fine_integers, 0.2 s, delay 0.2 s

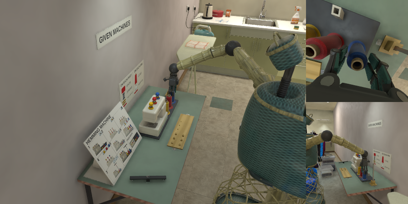R 854 -440 852, 1 0 -100, 21 -98 0, 61. Base. Camera 96 1275 1933, 41 -74 -54, -87 -49 2
85380,-43995,85163,31238,3262,170,6071,0,0,0

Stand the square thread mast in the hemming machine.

85377,-44211,90153,31198,3676,111,6069,-5,0,-4
